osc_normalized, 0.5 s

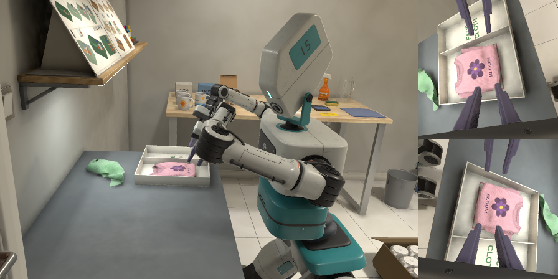R 354 -349 102, 39 33 -86, 92 -6 39, 30. L 363 -197 102, 34 -40 -85, -92 6 -39, 30. Base. Camera 451 1064 632, -10 -94 -33, -99 9 5

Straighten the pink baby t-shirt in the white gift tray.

[0.087, -0.087, 0.071, 0.039, 0.077, 0.005, 0.53, 0.103, 0.071, 0.072, -0.034, 0.083, -0.017, 0.53, 0.000, 0.000, 0.000]
